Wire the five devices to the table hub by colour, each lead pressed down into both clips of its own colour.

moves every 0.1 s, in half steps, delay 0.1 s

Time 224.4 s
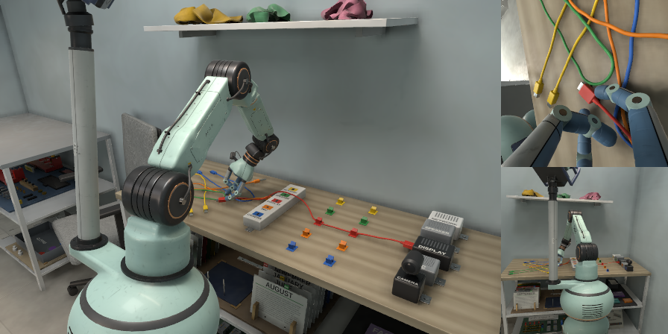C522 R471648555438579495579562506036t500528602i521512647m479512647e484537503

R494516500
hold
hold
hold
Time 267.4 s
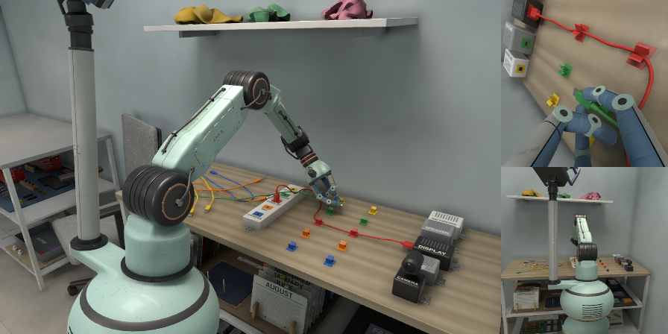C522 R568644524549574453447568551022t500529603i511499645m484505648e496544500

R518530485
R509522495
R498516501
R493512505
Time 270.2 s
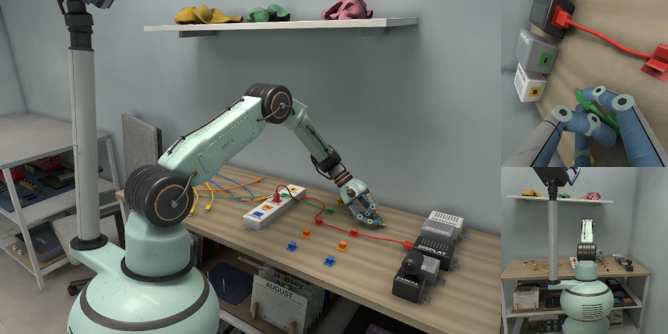C522 R595651504556567451451575545021t500528602i511499645m484504648e510552492

R492512507
R493512505
R495508504
hold
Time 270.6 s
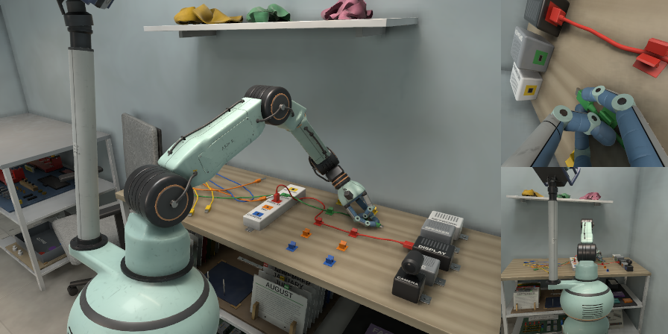C522 R594653505556567451451575545021t500527602i511498645m484503647e510553493

hold
hold
R512498492502500499500
R527494480505498496500
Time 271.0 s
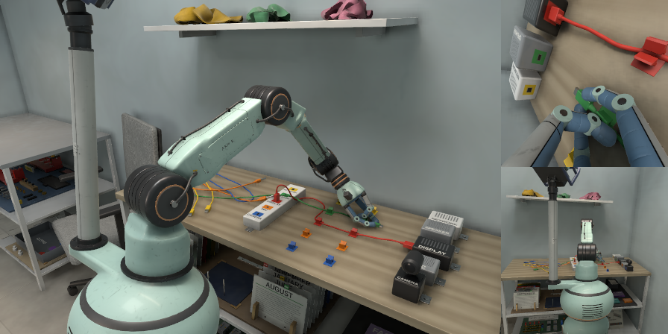C522 R594653505556567451451575545021t500528602i511498645m484503647e510553494

R540488469513496493500t500501500
R550482457520496491500t500497503
R557486450518498491500t500497504
R554488455514498493500t500499503m517496492
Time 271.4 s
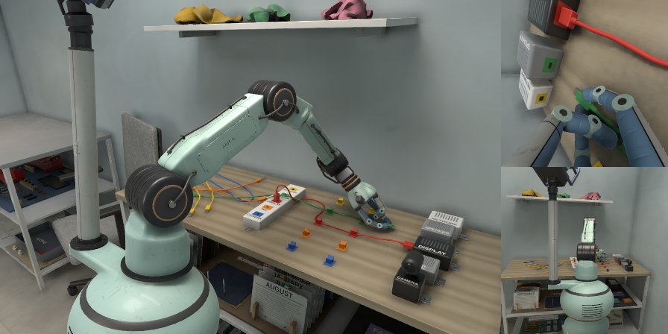C522 R603650498561568460453572552021t500527600i511499645m483504648e512549488

R546490462511498496500t500501502
R539492467509498497500t500502499
R523494481
hold
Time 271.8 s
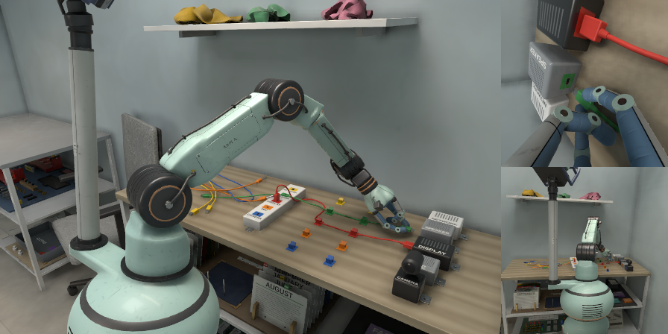C522 R613649490563569466455569557021t500528602i510499645m483504648e516547481

hold
hold
R503500497503500503500
R504500494506498506500
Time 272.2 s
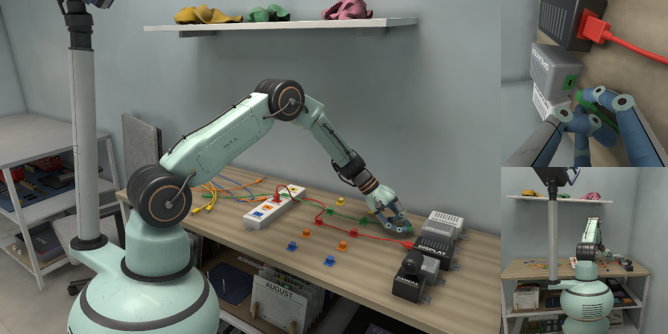C522 R613648490563570466455569557022t500529601i510499645m483504648e517547481

R506500492507498508500
R506500492507500508500
R508500493
R508500493
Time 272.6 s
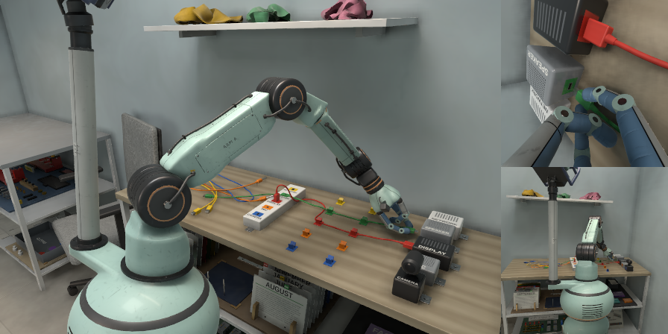C522 R614648488560574470451563560021t500528601i510499645m483504648e517546478

R508500493
R510500492
R510500492
R508500493
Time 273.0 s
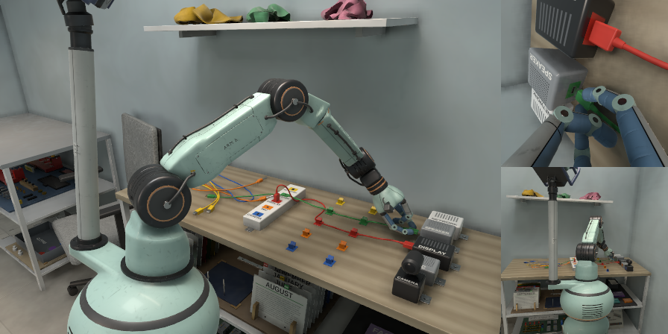C522 R616648487560575470451563560022t500529601i510499645m483504648e518547477

R505500496
hold
hold
hold
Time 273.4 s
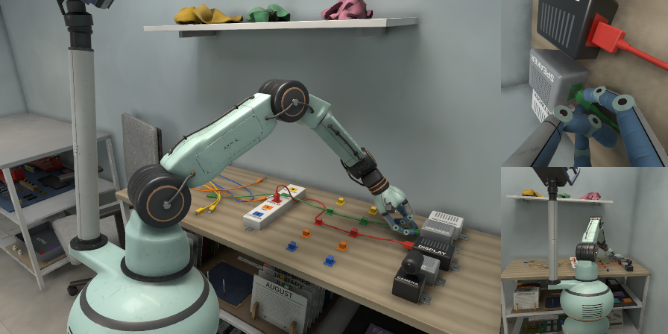C522 R617648486560575470451563560022t500529601i510500645m483504648e519547477

R503500497503500497500
R502500495508500493500
R502500495508500493500
R502500495505500496500
